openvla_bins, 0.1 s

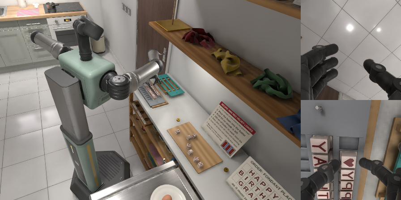R 14 -138 1726, -3 73 69, 82 -37 43, 28, tips 0 -26 144, 23 79 145, 0 21 146, -23 81 144. L -796 -222 1869, -7 76 65, -87 -36 33, 40, tips 0 29 145, 23 -28 147, 0 -28 147, -23 -28 147. Base. Camera 1104, 6 -75 -66

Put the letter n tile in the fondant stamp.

129 124 124 128 128 128 61 128 126 128 128 134 124 128 130 128 128 135 124 128 128 128 128 128 128 81 128 128 128 128 128 128 128 128 128 128 128 128 128 128 128
